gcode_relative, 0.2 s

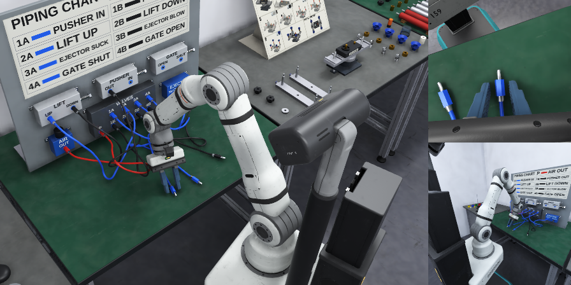R 426 -16 15, -42 24 -87, 50 86 0, 28. Base. Camera -219 809 1222, 37 -62 -69, -83 -55 4

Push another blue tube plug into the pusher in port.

G91 G1 X0.0 Y0.0 Z0.0 A0.0 B0.0 C0.0 S0.5
